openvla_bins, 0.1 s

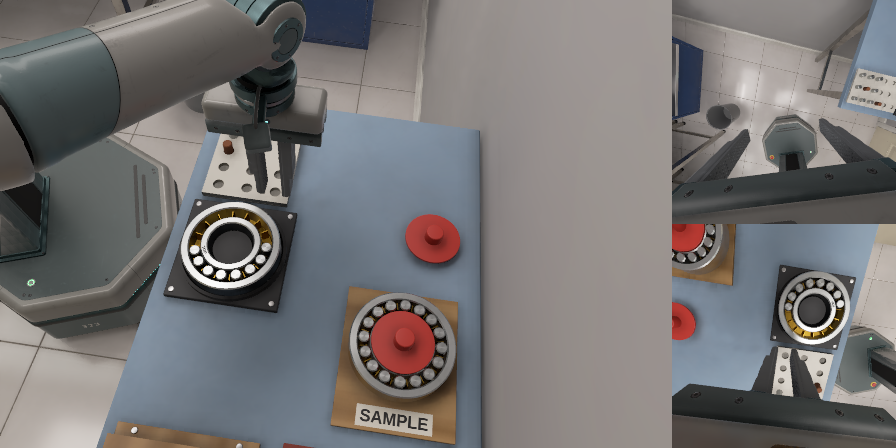R -83 -55 674, -5 50 87, -99 -14 3, 23. L -198 -534 720, -4 49 87, 23 85 -47, 128. Camera 620, 4 -50 -87

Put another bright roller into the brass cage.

130 115 138 128 128 128 45 128 128 128 128 128 128 255
